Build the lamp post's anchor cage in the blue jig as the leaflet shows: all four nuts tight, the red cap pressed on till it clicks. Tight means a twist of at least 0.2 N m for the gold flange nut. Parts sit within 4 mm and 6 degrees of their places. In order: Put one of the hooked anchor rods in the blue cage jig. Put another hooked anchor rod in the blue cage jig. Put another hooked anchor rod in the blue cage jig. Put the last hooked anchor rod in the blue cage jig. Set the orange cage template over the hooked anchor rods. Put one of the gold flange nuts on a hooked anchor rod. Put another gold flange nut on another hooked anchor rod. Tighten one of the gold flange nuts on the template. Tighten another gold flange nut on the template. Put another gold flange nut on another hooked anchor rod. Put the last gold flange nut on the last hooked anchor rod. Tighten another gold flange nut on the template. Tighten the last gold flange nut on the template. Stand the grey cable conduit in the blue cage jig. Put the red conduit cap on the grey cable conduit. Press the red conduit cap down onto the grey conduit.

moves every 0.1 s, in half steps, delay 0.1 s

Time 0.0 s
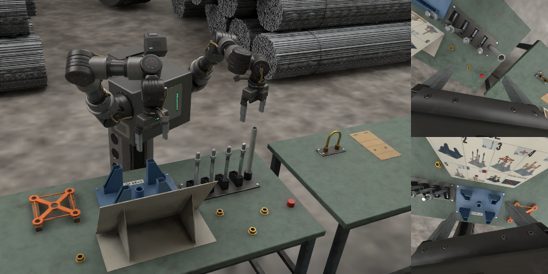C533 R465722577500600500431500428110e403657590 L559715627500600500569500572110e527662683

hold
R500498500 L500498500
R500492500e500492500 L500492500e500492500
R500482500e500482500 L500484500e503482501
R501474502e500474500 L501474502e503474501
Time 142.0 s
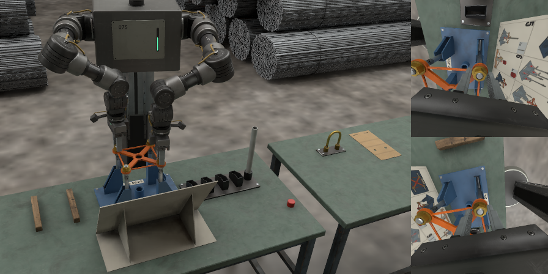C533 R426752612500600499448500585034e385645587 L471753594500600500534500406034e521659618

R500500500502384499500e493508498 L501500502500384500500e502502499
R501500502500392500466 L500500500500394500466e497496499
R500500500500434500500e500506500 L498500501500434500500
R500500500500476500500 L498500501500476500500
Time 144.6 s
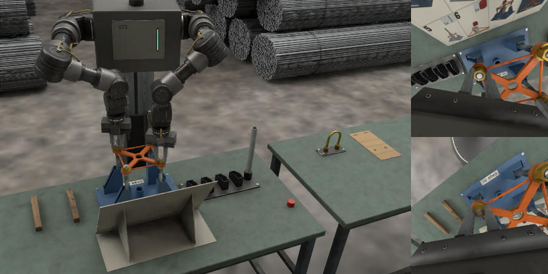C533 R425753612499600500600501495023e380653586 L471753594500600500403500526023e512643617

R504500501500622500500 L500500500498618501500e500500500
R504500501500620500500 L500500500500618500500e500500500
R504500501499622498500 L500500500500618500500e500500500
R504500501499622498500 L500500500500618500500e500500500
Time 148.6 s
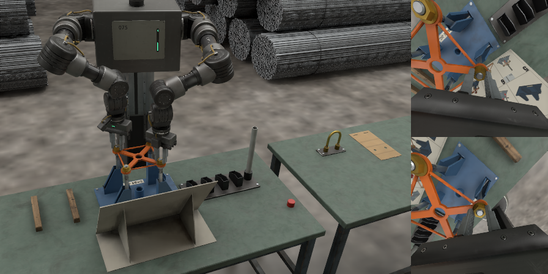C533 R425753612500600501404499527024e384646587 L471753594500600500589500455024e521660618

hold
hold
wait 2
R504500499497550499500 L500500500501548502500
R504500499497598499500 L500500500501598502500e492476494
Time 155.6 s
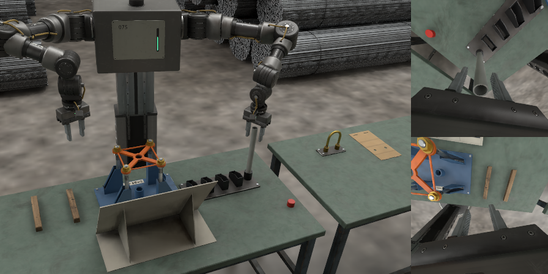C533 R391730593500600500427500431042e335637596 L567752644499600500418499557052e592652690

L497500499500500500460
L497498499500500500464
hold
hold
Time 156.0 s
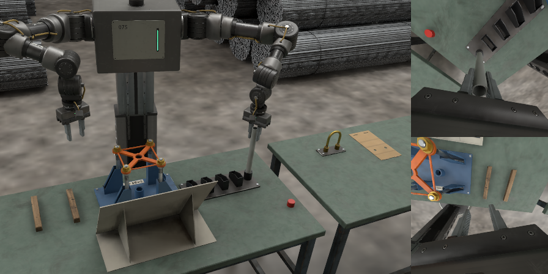C533 R391730593500600500427500431042e335637596 L567753644499600500418499557025e592652690

hold
hold
hold
R498500501
hold
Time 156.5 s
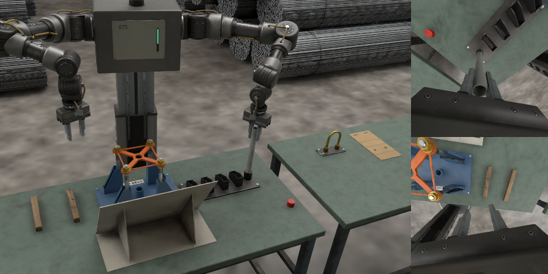C533 R391730593500600500427500431042e335637596 L567753644499600500418499557025e592652690

L500500500
hold
hold
L500484500
L500464500
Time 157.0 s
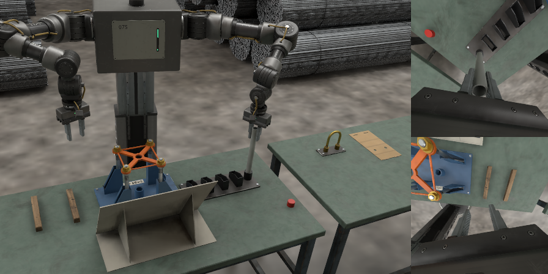C533 R391730593500600500427500431042e335637596 L567752644499600500418499557025e592652690

L500446500
L494434500
L469430490
L441432478
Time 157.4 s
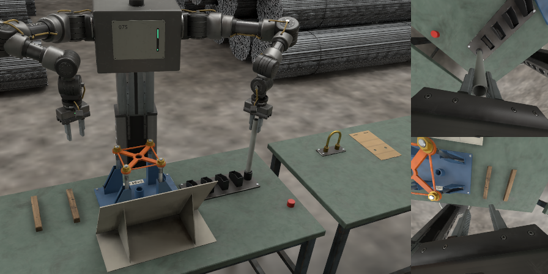C533 R391730593500600500427500431042e335637596 L566740644499600500418499557025e593649693

L415442469e477456430
L396450463e465452408
L388454459e451440398
L389456461e441438400
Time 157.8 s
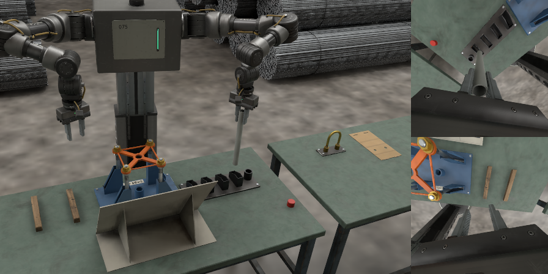C533 R391730593500600500427500431042e335637596 L547728637500600500418500557025e588640679

L392454464e438446408
L390454465e430454410
L391456462e423456415
L389456461e414456420
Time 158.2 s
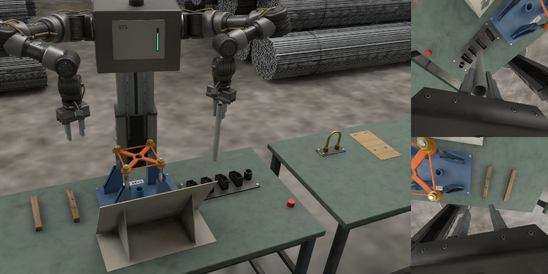C533 R391730593500600500427500431042e335637596 L523718628500600500418500557024e575628658

L390454460e411458429
L391454462e408460439
L392454464e405462447
L392454464e402466452
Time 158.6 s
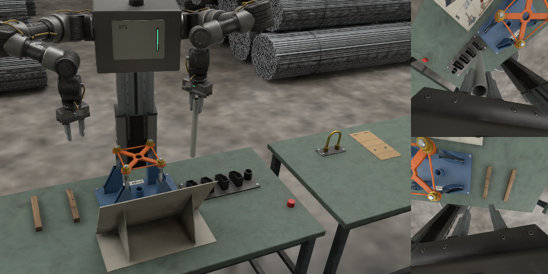C533 R391730593500600500427500431042e335637596 L499708620500600501418500557024e555618642

L391454462e401468459
L391456462e399470466
L391456462e398472475
L390454460e395474480
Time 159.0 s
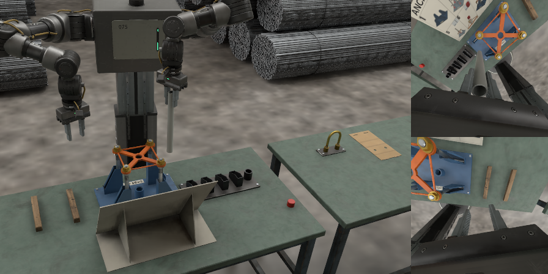C533 R391730593500600500427500431042e335637596 L475698611500600501418499557025e533611633

L391456462e388460495
L396460465e389460503
L420490473
L447524483
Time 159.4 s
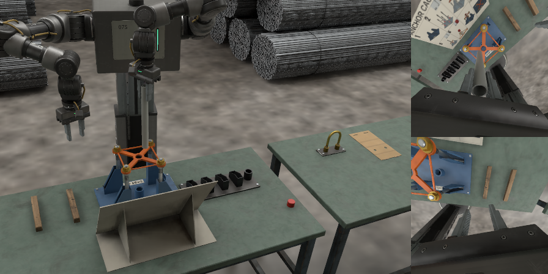C533 R390730593500600500427500431042e335637596 L452690603500600501418499557025e509603631

R502500499 L477540489
L496538495
L504522501
hold
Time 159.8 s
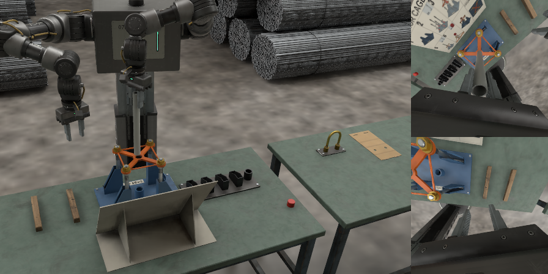C533 R391730593500600500427500431042e335637596 L447697601499600501418499557025e501608627

hold
hold
hold
hold
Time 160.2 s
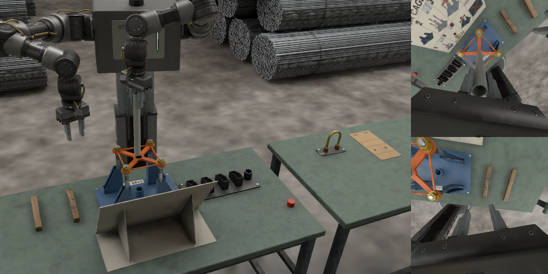C533 R390730593500600500427500431042e335637596 L447697602499600500418499557025e502609627

L504506505
L505514513
L502518512
L500520506
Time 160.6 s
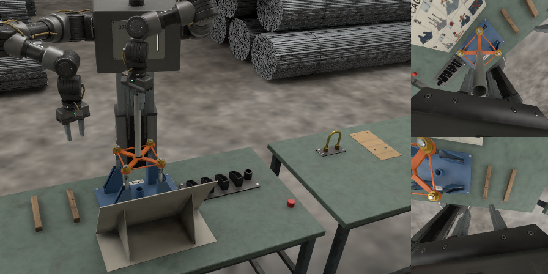C533 R391730593500600500427500431042e335637596 L448700603499600500418499557025e503609627

L501520502
L500518500
L500512500
hold
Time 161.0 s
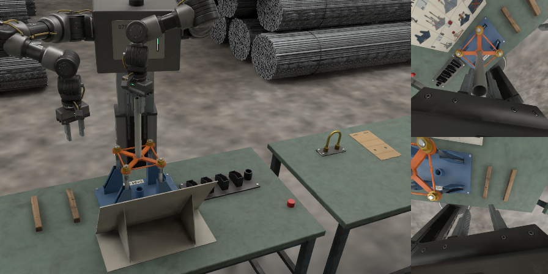C533 R390730593500600500427500431042e335637596 L448704603499600500418499557025e503612625

hold
L501498502
hold
hold
L500514500
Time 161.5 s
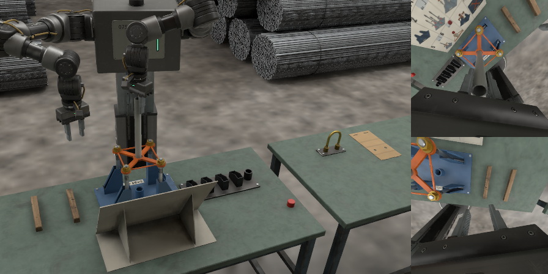C533 R390730593500600500427500431042e335637596 L448704604499600500418499557025e503612625

L500530500
L500556500
L500578500
L500592500
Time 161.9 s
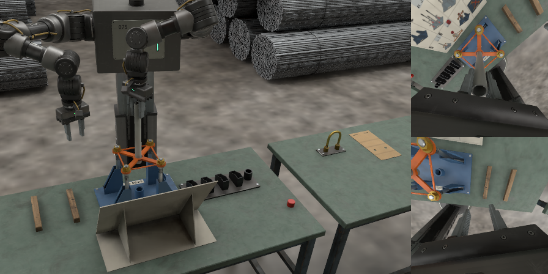C533 R390730593500600500427500431042e335637596 L448711603500600500418499557025e502617623

L500596500
L500594500e490562482
L501586502
L501568502
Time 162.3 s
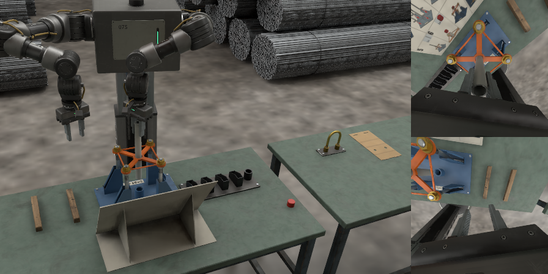C533 R390730593500600500427500431042e335637596 L448731603499600501418499557025e500631618

L501550502
L500538500
L501534502
L501538502
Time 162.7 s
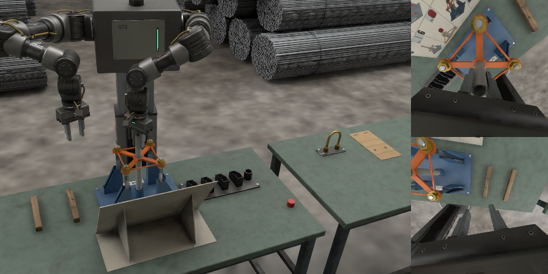C533 R390730593500600500427500431042e335637596 L448744603500600500418499557025e498641617

L500538500
L500532500
L500522500500500500525
L501510502
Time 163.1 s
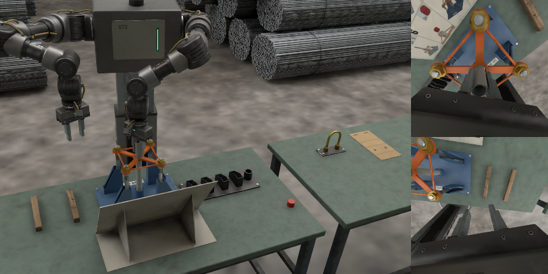C533 R390730593500600500427500431042e335637596 L448752603499600500418499557025e497647616

hold
L500502500
hold
hold
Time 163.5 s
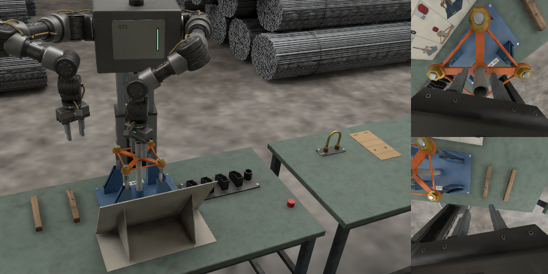C533 R390730593500600500427500431042e335637596 L448753603500600500418499557050e497648616

hold
hold
hold
hold
L501498502
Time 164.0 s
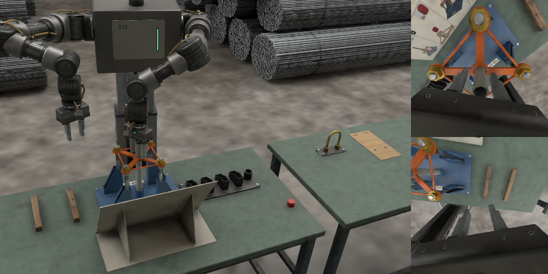C533 R390730593500600500427500431042e335637596 L448753604499600500418499557050e497648616

hold
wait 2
L501484502
L500464500
L500446500
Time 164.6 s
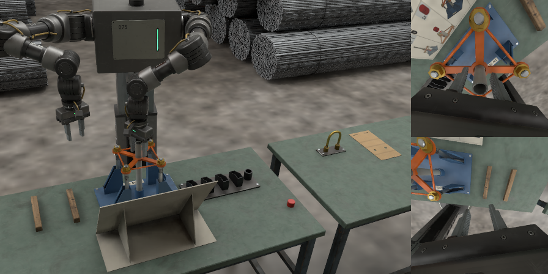C533 R390730593500600500427500431042e335637596 L448751604499600500418499557050e498647616

L501434502500498500503
L510424503500486500500e516440509
L522426507500472500500
L560460519500460500500
